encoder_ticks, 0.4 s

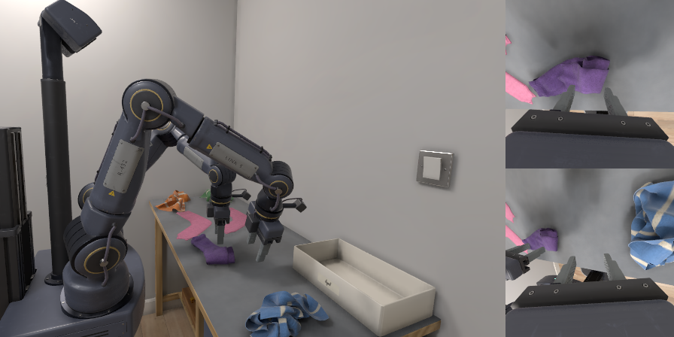R joints -14 20 -34 97 16 68 -25, 437 -257 911, 0 42 -91, 0 -91 -42, 53. L joints -16 47 32 93 -47 75 56, 424 -8 857, 3 17 -99, -20 -96 -17, 55. Torso joints 410. Base. Camera 94 -906 1231, 44 89 -14, 90 -44 4
1893,2272,1665,3152,2233,2826,1763,53,1869,2581,2410,3108,1512,2900,2683,55,410,0,0,2048

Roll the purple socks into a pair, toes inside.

1893,2272,1665,3152,2234,2826,1763,53,1870,2582,2406,3110,1509,2897,2685,47,410,0,0,2048
